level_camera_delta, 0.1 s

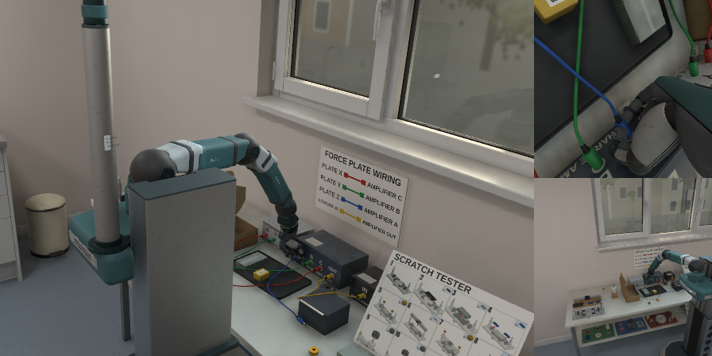R 177 980 1734, 65 74 -16, -50 58 65, 2, tips 17 35 106, 18 58 108, 7 45 63. Base. Camera 1012, 2 36 93, 100 -6 0

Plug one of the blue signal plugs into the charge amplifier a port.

R506497504500500500498t501514493i503487492m500500500 B500500500
